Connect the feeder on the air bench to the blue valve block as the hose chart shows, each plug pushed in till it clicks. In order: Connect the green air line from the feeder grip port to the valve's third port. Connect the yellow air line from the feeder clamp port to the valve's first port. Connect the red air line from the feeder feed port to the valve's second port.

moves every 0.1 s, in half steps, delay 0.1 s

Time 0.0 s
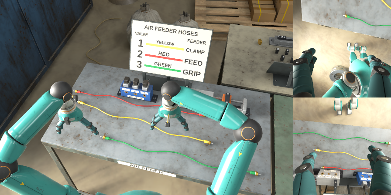C549 R520749419501600500401501513126t500425646i512574647m488574647e582700380 L427728402499600500599501488126t500575645i512426647m488426647e383697349

hold
B501502499
B503506496
B507513491
B510519486
B513525483
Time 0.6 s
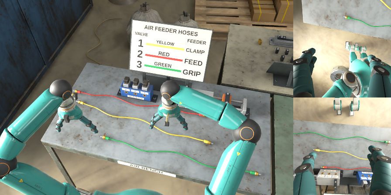C549 R519748421500600500401500515126t500425646i512574647m488574647e581700380 L426728406499600500599501486126t500575645i512426647m488426647e381697352

B515529480
B517532478
B518533477
B519534476
B518534476
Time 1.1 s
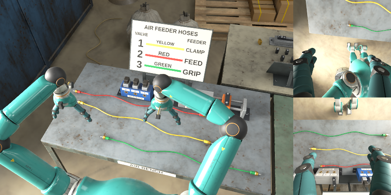C549 R512749430501600500403501523126t500425646i512574647m488574647e571700383 L418728422499600500598501478126t500575645i512426647m488426647e370697371

B517532477
B516529480
B513525483
B511520486
B508514489
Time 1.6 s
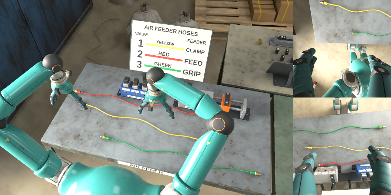C549 R506749439501600500405501530126t500425646i512574647m488574647e561700388 L412728438499600500596501470126t500575645i512426647m488426647e360697392

B504508494
hold
hold
hold
hold
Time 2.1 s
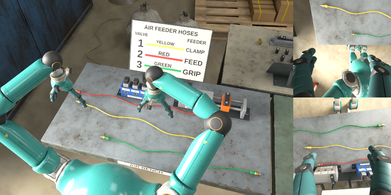C549 R505748440501600500405501532126t500425646i512574647m488574647e559700389 L411728441499600500595501469126t500575645i512426647m488426647e358697397

hold
hold
hold
R518506504505498513500t500502500i500498500m500498500 L494508494499492503500t500497500i500503500m500503500e489510504
R536514512510494526500t500511500i500489500m500489500 L483518486500482504500t500489500i500511500m500511500
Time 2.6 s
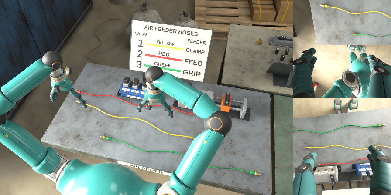C549 R505749440500600500405500531126t500425646i512574647m488574647e559700389 L411728441499600500595501470126t500575645i512426647m488426647e358697397

R554524515514494541500t500512500i500488500m500488500 L474526478502472503500t500488500i500512500m500512500
R562530516518494552500t500510499i500489499m500489499 L464530470505466502500t500490500i500511500m500511500
R562530516521496553500t500507499i500490499m500490499 L461534467506468499500t500493500i500511500m500511500
R556528514520498548500t500506500i500489500m500489500 L465534467506474494500t500494500i500511500m500511500
R553526512518498545500t500506500i500488500m500488500 L470534471508482493500t500494500i500511500m500511500
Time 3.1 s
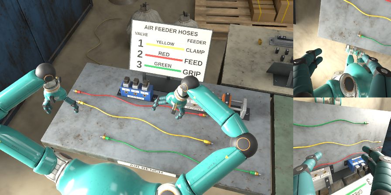C549 R519755445459590515413457523099t500440645i512556646m488556646e582715376 L403736434498600504600502496099t500560646i512444647m488444647e347707396

R549522509517502539500t500506500i500487500m500487500 L478528478509498495500t500494500i500511500m500511500e459568521
R545520507517504530500t500508500i500488500m500488500 L487524482509510495500t500493500i500511500m500511500e471546502
R541518504516504528500t500508500i500488500m500488500 L490522483509514495500t500492500i500511500m500511500e476528474
R543518503517504530500t500509500i500488500m500488500 L488522484509516495500t500491500i500512500m500512500e480514445
R561530502526508538500t500509500i500488500m500488500 L488526486507526492500t500491500i500512500m500512500
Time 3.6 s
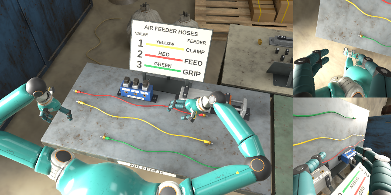C549 R531761447433569528433428515070t500451646i512538647m488538647e593728361 L398744429505599512600496493072t500549646i512460647m488460647e336722397

R578540500536514548500t500509500i500488500m500488500 L491530492508536489500t500491500i500512500m500512500
R585542500541524548500t500509500i500488500m500488500 L496532497507540487500t500491500i500513500m500513500e481534453
R584540506541532541500t500512500i500495500m500495500 L499534503506540485500t500489500i500506500m500506500e484536468
R584538510532546528500t500512500i500495500m500495500 L505536509503540485500t500488500i500506500m500506500
R590538509517560518500t500512500 L508540514503542485500t500487500
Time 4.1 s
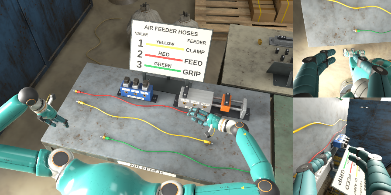C549 R552770449424525560467406497041t500466646i512524647m488524647e598737342 L397753428521597513590485460042t500535646i512476647m488476647e331729382

R583532497499566510500t500502500 L513542515504542486500t500497499i500503499m500503499
R575526486484568504500t500510497i500490497m500490497 L519542517507544487500t500489496i500510497m500510497
R563516474476566502500t500505500i500499500m500499500 L523542521506544490500t500497500i500501500m500501500
R558510468470566503500t500510497i500494498m500494498 L530544524505544493500t500489497i500506498m500506498
R555504462471564505500t500500501i500504501m500504501 L539546524504544495500t500502501i500496501m500496501
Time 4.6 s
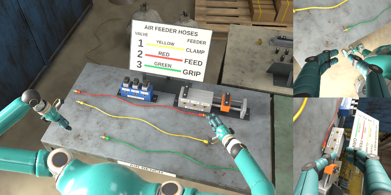C549 R574777446471529591478405523022t500478645i512517646m488517646e594734324 L403764432536593504564478427023t500522645i512482646m488482646e330734381

R554498458471564502500i500504501m500504501e478486457 L543546524504546500500t500501501
R558500451468564500500e482480471 L549544523505546504500
R564506446462562498500 L551544522504544507500
R568514434455556498500 L556548519503544510500
R569524422449546499500 L560548517507542512500
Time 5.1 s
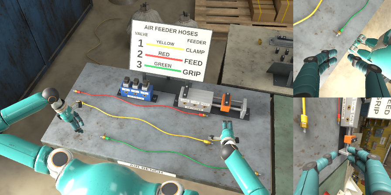C549 R591779432523556579503418557026t500478645i512521646m488521646e589729314 L415776438533594491528481406026t500522645i512479646m488479646e333732401

R568528413443532505500 L562546513510542513500
R565532411438518512500e499498503 L565544509511540515500
R561536408438506524500e504504507 L567544508513538518500
R557542410439498534500e509506516 L567544508515536519500
R552538420448496538500 L561538507516532516500
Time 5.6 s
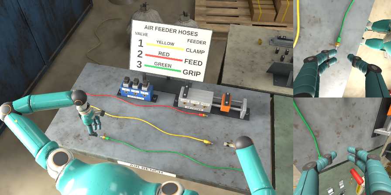C549 R608788407526591533523461589026t500478645i512521646m488521646e588727313 L432789441514599491492492401026t500522645i512479646m488479646e348734431

R542536433456498536500 L553532505514528517500
R530526451467500528500 L539522503511520515500
R521520468476500518500 L524516502508514509500
R511510482487500510500 L512510500505508504500
hold
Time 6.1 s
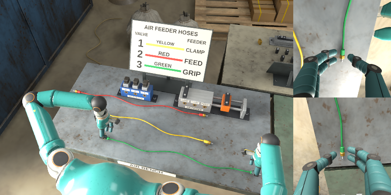C549 R616796392500600501527499596026t500478645i512521646m488521646e591729320 L443796443500600499473500404026t500522645i512479646m488479646e368737449

R501500497
hold
hold
R507510501 L496508500
R511522499 L490518503
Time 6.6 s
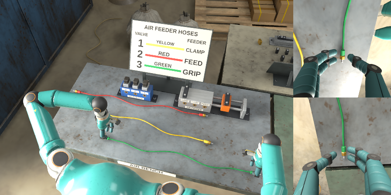C549 R617796391500600501527500596026t500478645i512521646m488521646e591730320 L443796443500600500472500404026t500522645i512479646m488479646e369738449

R511534499 L489528504
R509542500497502499500 L490536503
R505538502 L494534501
R503532501500500500500 L497528499
R500522500 L500518500
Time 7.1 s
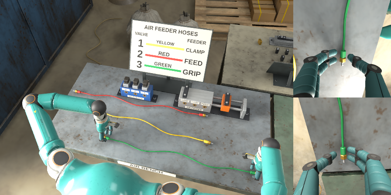C549 R619806391500600499528501596026t500478645i512521646m488521646e593731323 L441804444500600500472500404026t500522645i512479646m488479646e366741449

R500514500 L500512500
R500508500 L500506500
hold
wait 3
R499506498t500504500i500496500m500496500 L500502500t500495500i500504500m500504500
R499502498 L498502501
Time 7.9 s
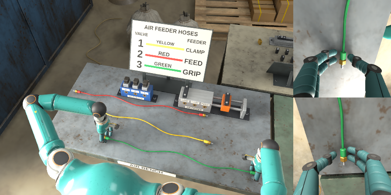C549 R619807391500600500528500596026t500478645i512521646m488521646e593731323 L441806443500600500472500404026t500522645i512479646m488479646e366742449

R500502500i500495500m500495500 Lt500495500i500504500
Rt500504500i500495500m500495500 Lt500495500i500504500m500504500
Rt500504500i500496500m500495500 Lt500495500i500504500m500504500
Rt500504500i500495500m500495500 Lt500495500i500504500m500504500
Rt500504500i500495500m500495500 Lt500499500i500505500m500504500
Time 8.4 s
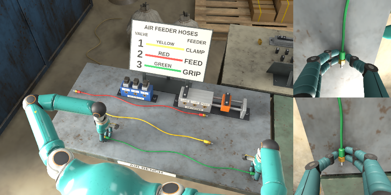C549 R619807391500600500528500596014t500483645i512514646m488514647e593731323 L441806443500600500472500404014t500516646i512485646m488485646e366742449

Rt500499500i500498500m500501500 Lt500494498i500504499m500504499
Rt500512495i500492496m500491496 Lt500481491i500513494m500513494
Rt500524487i500483491m500482491 Lt500470482i500521489m500522489
Rt500532481i500476487m500475487 Lt500468480i500524487m500525487
hold
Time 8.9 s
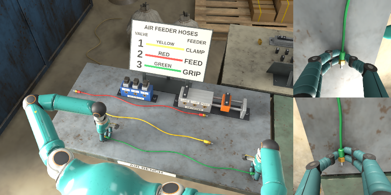C549 R619808391500600500528500596009t500486644i512511646m488512646e593731323 L441806444500600500472500404009t500513644i512488646m488486646e366742449

Lt500470482
Rt500529483 Li500525487
R500498500 L500498500
R498486501 L501488502e501486497
R497468504500498500500 L502472503500502500500
R492452514500488500500 L505458509500510500500
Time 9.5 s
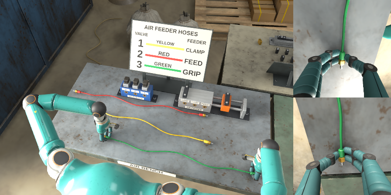C549 R619807391500600500528500596008t500486644i512511645m488512646e593731323 L441805444500600500472500404008t500512644i512488646m488486646e366741449

R484442529500476500500 L511450515500520500500
R471438551500462500500 L519446526500532500500
R459442566500452500500 L526448538500540500500
R445454582500448500500 L534456548500544500500
R435464592500450500500 L538466552500546500500
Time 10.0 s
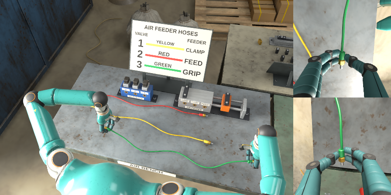C549 R613792401500600500501500600008t500486644i512511645m488512646e595732328 L444792449500600500451500413008t500512644i512488646m488486646e370737450

R428474596500452500500 L545474555502546499500
R425482595500456500500e507516597 L549480558502546499500
R421490595500458500500e500516601 L551486558502546499500
R420494594500458500500e492518601 L551494558502544499500
R416502591500458500500e485518600 L554500559502546499500
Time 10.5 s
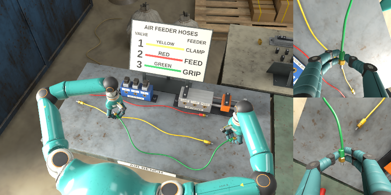C549 R593785427500600500458500591008t500486644i512511645m488512646e598738353 L457785464500600499419500441008t500512644i512488646m488486646e383738456

R415502589500460500500e476514601 L555504556502546499500
R416506587501462502500e470516597 L554508555502546499500t500471483m500526487
R413510586501460502500e462514595 L554512550503546501500
R410514585502458499500e455510594 L552516547503546501500
R410516585502456499500 L548518544502546499500
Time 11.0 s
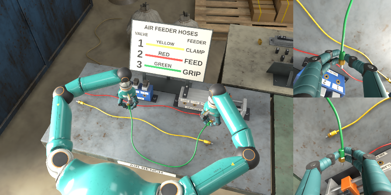C549 R570786451500600499427500568008t500486644i512511645m488512646e590742381 L471787479500600499402500480008t500512644i512488646m488486646e401741460

R413520581501454502500 L544520542502544499500
R415524578501452502500 L542524538502544499500
R431526569502460499500 L536526535502536499500e545508498
R449526556502472499500 L528526533502526499500
R467524544502484499500 L522524527502514499500
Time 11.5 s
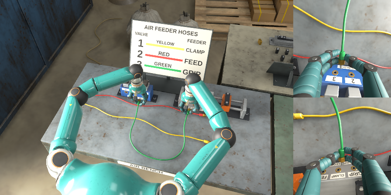C549 R547792473500600499405500533008t500486644i512511645m488512646e574746404 L483793490500600499402500520008t500512644i512488646m488486646e416745461

R482524533 L515524522
R493516520 L508514514
R499510510 L502508508
hold
hold
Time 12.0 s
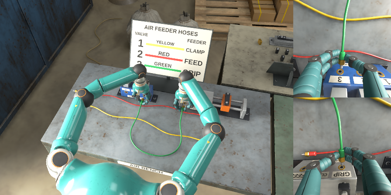C549 R542797480500600500403500526008t500486644i512511645m488512646e566749410 L487797496500600500403500526008t500512644i512488646m488486646e421747460

hold
L501500502
hold
hold
hold
R501500502 L503496501
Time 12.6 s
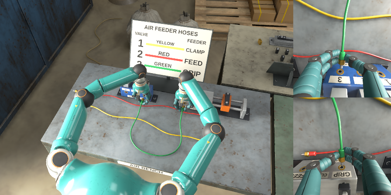C549 R542797480500600500403500526008t500486644i512511645m488512646e566749410 L487797496500600500403500526008t500512644i512488646m488486646e422747460

R503500505 L504494503498500501500
R503500505 L505494504
R504502507 L506496506497500499500
R505502509 L505496509t500472484i500525486
R504500511 L504498511
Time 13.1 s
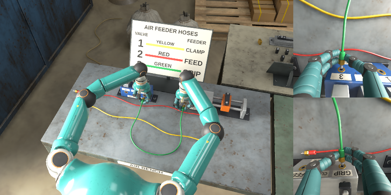C549 R543797482500600500403500526008t500486644i512511645m488512646e565749411 L488796497500600498403500526008t500512644i512488646m488486646e424747460

R503498514 L503500514
R503500517 L503500517
R505500520 L505500520
R508500526503500501500 L506500527
R508500526 L506500527
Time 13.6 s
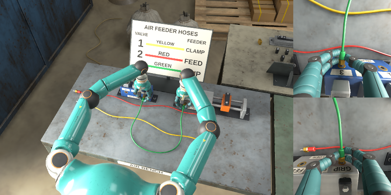C549 R544797485500600499403500526008t500486644i512511645m488512646e562749413 L489796500500600497403500526008t500512644i512488646m488487646e428747459

R507500528 L507502528t500470481i500524488m500524488
R507502528 L507502528
R505500520
R502500512 L503502514
R500500504 L500502504
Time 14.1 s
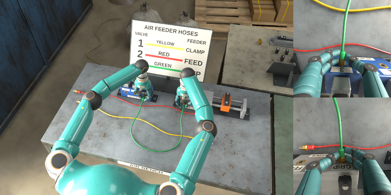C549 R544797486500600499403500526008t500486644i512511646m488512646e559749415 L489796501499600497404500527008t500513644i512488646m488487646e432747457

R498500497 L498502497502498499500
R497500490 L497502490
R497500490
L498500492
hold
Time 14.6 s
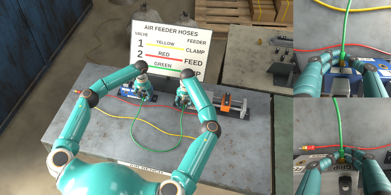C549 R544797486500600501403500526008t500486644i512511645m488512646e563749413 L489796501500600499403500526008t500512644i512488646m488486646e428747459

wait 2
R498498497t500516493i500488495m500487495 L500500496t500484493i500513495m500513495
R499498498t500499500i500499500m500499500 L501500497t500501500i500501500m500501500
R499500498t500499500i500501500m500501500 L501500497t500501500i500499500m500499500
R499500498t500498500i500502500m500503500 Lt500502500i500498500m500498500
Rt500497500i500504500m500504500 L499502498t500502500i500497500m500497500
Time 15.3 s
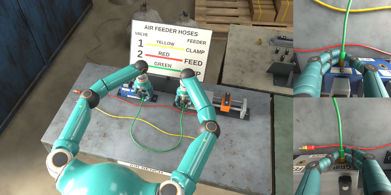C549 R544797486500600501403500526012t500484645i512512646m488513646e562749413 L489796501500600498403500526012t500515644i512486646m488485647e428747459

Rt500495500i500507500m500506500 Lt500505500i500494500m500495500
R500494496t500495500e504490495 L498496497t500506500
R500488488500502500500 L494490490t500505501i500496500
R501480481500508500500t500499501 L477480479
R503480473500518500500 L459476472500496500500
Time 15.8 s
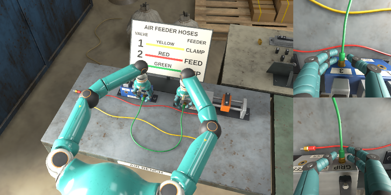C549 R544796485500600501404500526024t500478645i512519646m488520646e563748412 L488795499500600498403500526024t500521645i512480646m488480647e427746459

R507476464500534500500i500501501 L443474477500480500500i500499500e424482508
R512478456498546501500m500501500 L433478483498462501500e425482505
R518482451498552501500i500501500 L419482491498452501500e416486501
R521486447498554501500 L410486495500450500500
R524488445498554501500 L401490499500450500500
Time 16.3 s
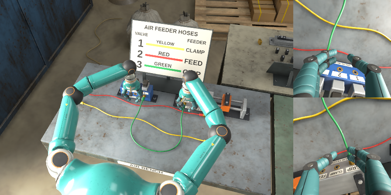C549 R547791474500600501417500556025t500478645i512521647m488521646e572746405 L472789494500600499400500502026t500522645i512479646m488479647e407743461

R525494442498552501500e542490453 L398494502498450501500
R528496440498554501500 L392496508498450501500
R528498440498554501500 L389500510498452501500
R528502440498554501500 L387504511498452501500
R529504442498552501500 L391506513501452502500e423492465
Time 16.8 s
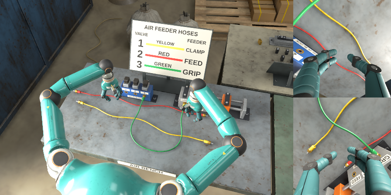C549 R554789459500600500455500589026t500478645i512521646m488521646e584744391 L444788495501600499410500457026t500522645i512479646m488479647e381742456

R530508444500552500500 L393510514501450502500e428492462
R529512445500554500500 L396512515500450500500e435496463
R526514449498554501500 L401518517498452501500e446500466
R526516456498552501500 L410518516500452500500
R521518463498544501500 L429520512501458502500
